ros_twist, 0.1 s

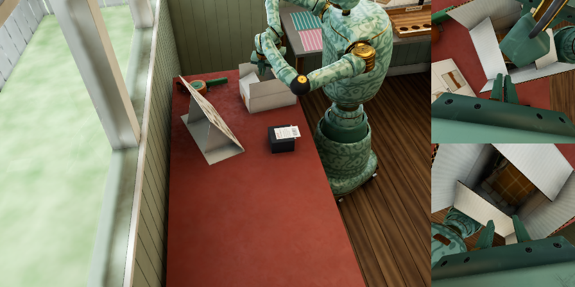R 407 -74 181, 0 0 -100, 86 -52 0, 39. L 495 37 233, 3 -22 -98, -92 38 -12, 5. Base. Camera 749 1659 1353, 2 -72 -70, -99 8 -11

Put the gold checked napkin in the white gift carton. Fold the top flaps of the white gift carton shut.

right_twist: {linear: {x: 0.029, y: -0.011, z: 0.002}, angular: {x: 0.00, y: 0.00, z: 0.39}}
right_gripper: {position: 0.044}
left_twist: {linear: {x: -0.033, y: 0.035, z: 0.004}, angular: {x: -0.17, y: 0.05, z: 0.67}}
left_gripper: {position: 0.009}
cmd_vel: {linear: {x: 0.000, y: 0.000}, angular: {z: 0.00}}
